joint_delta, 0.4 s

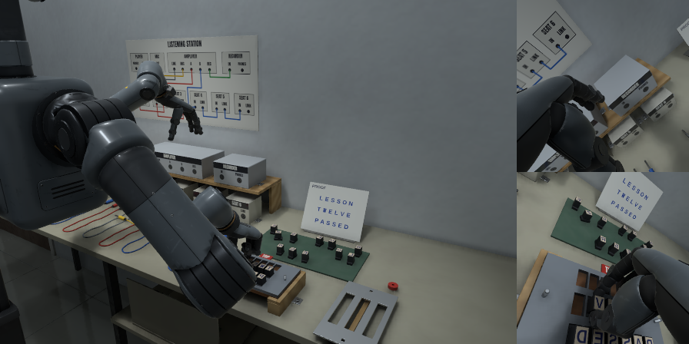R joints 1 55 -49 126 -2 -71 79, 436 -200 71, -1 2 -100, 97 -22 -2, 6, tips 16 29 124, 25 61 125, 6 44 67, -13 41 60. L joints 40 46 -27 121 38 -98 51, 583 169 345, 0 0 -100, -100 0 0, 96, tips 17 13 122, 29 -106 123, 6 -107 125, -18 -107 121. Torso joints 725. Base. Camera -225 -776 607, 75 59 -31, 61 -79 -1

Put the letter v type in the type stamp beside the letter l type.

R501500500500501499499503t500499500i500502500m500500500r500500500 B500500500
